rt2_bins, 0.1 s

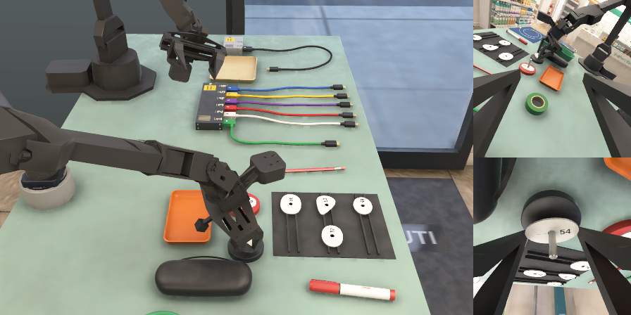R 396 -163 34, 35 18 -92, -40 91 2, 53. L 309 180 176, 16 -97 -18, -90 -22 37, 66. Camera 369 -737 647, 2 79 -61, 100 -3 -1

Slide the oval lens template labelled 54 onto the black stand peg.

0 128 128 126 128 128 128 57 128 128 128 128 128 128 0
